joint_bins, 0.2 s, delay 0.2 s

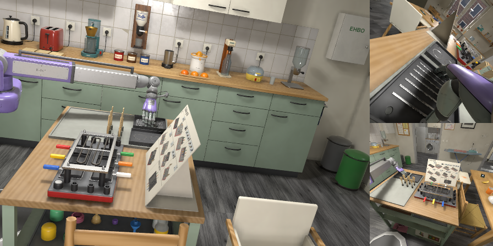R joints 1 87 309 -36 -96 103, 825 -125 879, 0 0 -100, -25 -97 0, 93, tips 15 -24 115, 21 117 111, 4 119 114, -13 119 111, -29 114 89. Torso joints 622. Base. Camera 293 -1866 1580, 36 87 -34, 93 -33 17

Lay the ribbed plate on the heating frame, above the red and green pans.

128 128 128 128 128 128 255 128 128 126 128 129 127 128 130 126 128 130 126 128 129 127 128 128 128 128
